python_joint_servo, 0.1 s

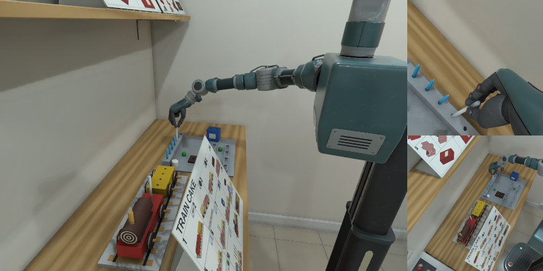R joints 68 51 -78 53 107 -41 -38, 690 -364 130, 7 4 -100, 89 44 8, 0, tips 15 38 124, 24 51 126, 7 54 126, -10 41 62, -21 39 56. Torso joints 795. Base. Camera 191 674 615, 29 -86 -43, -94 -33 3
arm.servo_j([1.184, 0.888, -1.366, 0.927, 1.871, -0.716, -0.670])
arm.gripper.move(0.000)
arm.move_thumb(0.015, 0.038, 0.124)
arm.move_index(0.024, 0.051, 0.126)
arm.move_middle(0.007, 0.054, 0.126)
arm.move_ring(-0.010, 0.041, 0.062)
arm.move_little(-0.021, 0.039, 0.056)
torso.move(0.795)
base.move(0.000, 0.000, 0.000)

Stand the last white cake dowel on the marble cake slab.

arm.servo_j([1.258, 0.931, -1.430, 1.008, 1.859, -0.736, -0.588])
arm.move_thumb(0.015, 0.043, 0.123)
arm.move_index(0.024, 0.050, 0.125)
arm.move_middle(0.007, 0.051, 0.125)
